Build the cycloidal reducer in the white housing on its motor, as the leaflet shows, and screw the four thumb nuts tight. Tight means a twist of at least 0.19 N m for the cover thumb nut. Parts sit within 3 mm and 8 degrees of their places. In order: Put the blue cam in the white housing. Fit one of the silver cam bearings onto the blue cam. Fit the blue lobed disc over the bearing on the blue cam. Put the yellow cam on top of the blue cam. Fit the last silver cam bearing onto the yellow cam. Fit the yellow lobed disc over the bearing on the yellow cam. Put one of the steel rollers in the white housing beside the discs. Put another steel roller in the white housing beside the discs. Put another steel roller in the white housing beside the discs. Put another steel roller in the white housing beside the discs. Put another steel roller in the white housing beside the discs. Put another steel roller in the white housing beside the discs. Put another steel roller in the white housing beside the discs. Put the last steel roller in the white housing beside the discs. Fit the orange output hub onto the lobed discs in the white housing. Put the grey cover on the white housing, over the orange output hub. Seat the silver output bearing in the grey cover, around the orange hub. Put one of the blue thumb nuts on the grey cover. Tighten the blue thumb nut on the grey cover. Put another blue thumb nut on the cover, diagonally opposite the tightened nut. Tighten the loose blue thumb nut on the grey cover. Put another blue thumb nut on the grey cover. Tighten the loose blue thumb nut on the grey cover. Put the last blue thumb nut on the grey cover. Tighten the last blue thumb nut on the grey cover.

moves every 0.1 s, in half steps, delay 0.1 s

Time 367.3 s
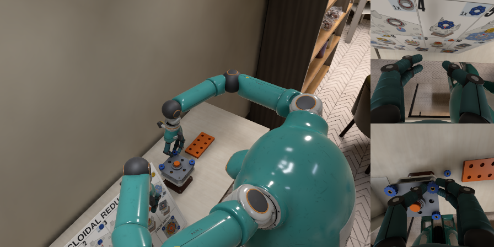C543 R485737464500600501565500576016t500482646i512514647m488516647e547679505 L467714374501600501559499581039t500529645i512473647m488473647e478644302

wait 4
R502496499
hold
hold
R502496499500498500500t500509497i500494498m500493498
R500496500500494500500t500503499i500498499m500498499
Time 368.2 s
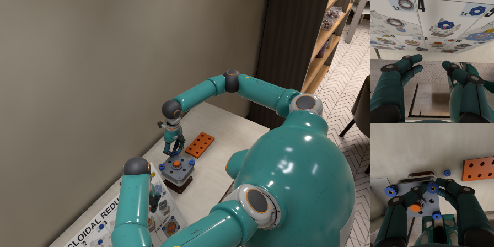C543 R485737464499600501564500576016t500482646i512514647m488516647e547679505 L467714374501600501559499581039t500529645i512473647m488473647e478644302

R502496499500480500500t500499500i500501500m500501500
R502498499500462500500t500498500i500502500m500502500e500490500
R502498499500432500500t500497500i500503500m500503500
R503500501500406500500t500496500i500504500m500505500
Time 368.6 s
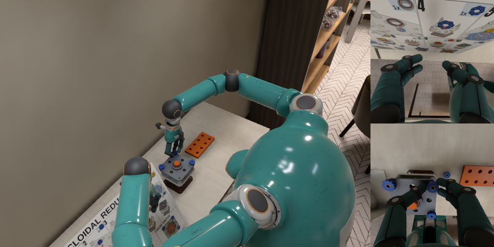C543 R485737464499600501538499592021t500480646i512517647m488518647e547677505 L467714374501600501559499581039t500529645i512473647m488473647e478643302

R503502501500394500500t500495500i500507500m500505500
R500500500500392500500t500497500i500505500
R500500500500392500500i500503499e500492500
R500500500500390500500
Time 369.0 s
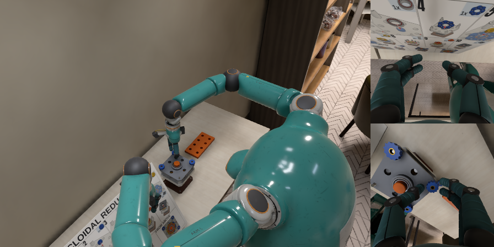C543 R486737464500600501460499592030t500476646i512523647m488523647e547677505 L467714374501600501559499581039t500529645i512473647m488473647e478643302

R501498502500390500500
R501500502498392501500
R500500500499392503500e501494502
R500500500501390502500
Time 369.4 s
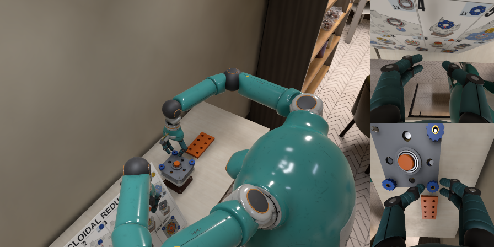C543 R486737464499600501406499533030t500476646i512523646m488523647e548676505 L467714374501600501559499581039t500529645i512473647m488473647e478643302

R498498501500390500500
R498500501500392500500
R500500500500392500500e500494500
R500500500500390500500
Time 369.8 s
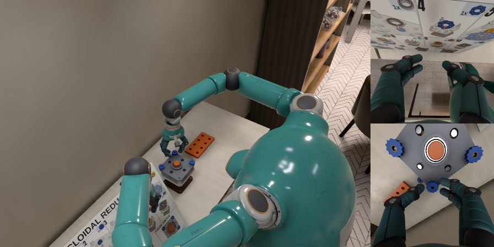C543 R486737464500600501412500453030t500476646i512523646m488523647e548676505 L467714374501600501559499581039t500529645i512473647m488473647e478643302

R500498500501390502500
R500500500500392500500
R498500501500392500500e500494500
R500500500500390500500
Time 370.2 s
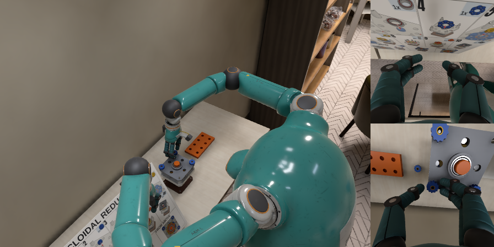C543 R485737464500600501464501407030t500476646i512523646m488523647e548675505 L467714374501600501559499581039t500529645i512473647m488473647e478643302

R500500500500390500500
R500500500500390500500
R500500500501392502500e500494500
R500500500499392503500
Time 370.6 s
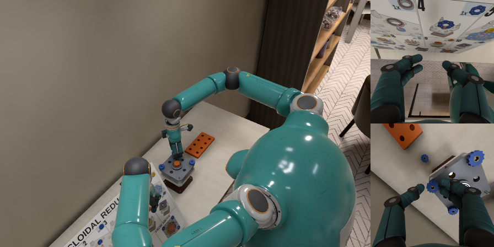C543 R485737464500600501553501415030t500476646i512523646m488523647e547674505 L467714374501600501559499581039t500529645i512473647m488473647e478643302

R500500500500390500500
R499500498500390500500
R499500498500392500500e497494499
R500500500500392500500
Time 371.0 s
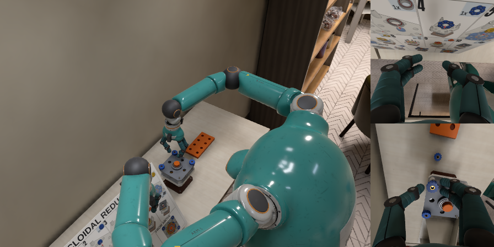C543 R485737464500600501598500481030t500476646i512523646m488523647e547674505 L467714374501600501559499581039t500529645i512473647m488473647e478643302

R500500500501390502500
R499498498499398503500
R500500500500436500500
R500500500
